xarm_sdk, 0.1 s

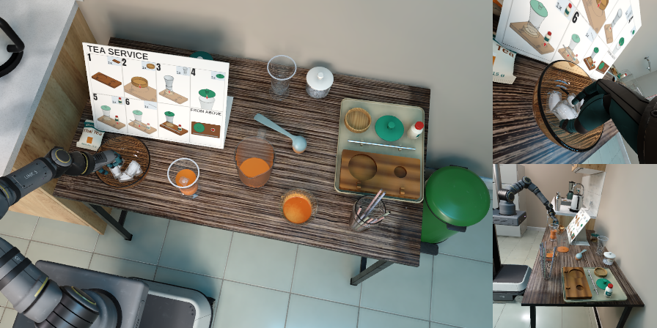R 489 115 58, -5 -5 -100, 71 -71 0, 22, tips 12 15 105, 13 64 105, 5 37 62. Base. Camera 79 -393 1363, 36 8 -93, 20 -98 -1
arm.set_servo_cartesian([488.8, 114.9, 58.5, 179.9, 4.0, 45.0])
arm.set_gripper_position(233)
arm.move_thumb(12.5, 15.4, 104.6)
arm.move_index(12.9, 63.6, 105.3)
arm.move_middle(5.1, 36.6, 62.2)
base.move(0.0, 0.0, 0.0)

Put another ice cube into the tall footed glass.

arm.set_servo_cartesian([487.8, 114.6, 41.6, 179.9, 3.9, 45.1])
arm.set_gripper_position(235)
arm.move_thumb(12.6, 15.1, 104.6)
arm.move_index(12.9, 63.7, 105.3)
arm.move_middle(5.1, 36.5, 62.1)
